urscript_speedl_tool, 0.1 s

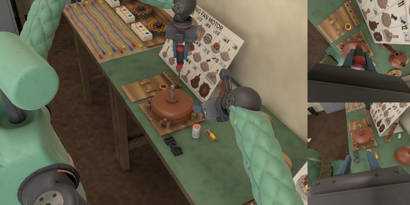R 151 718 825, -34 64 69, 90 0 44, 46. L 97 741 1150, -1 100 1, 96 1 -28, 29. Camera 963, 0 65 76, 100 1 0

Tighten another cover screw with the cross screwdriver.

speedl(in_tool([0.000, 0.000, 0.001, 0.00, 0.00, 0.00]), a=5) # right
rq_move(147) # right
speedl(in_tool([0.001, -0.001, 0.000, -0.01, 0.00, -2.14]), a=5) # left
rq_move(255) # left
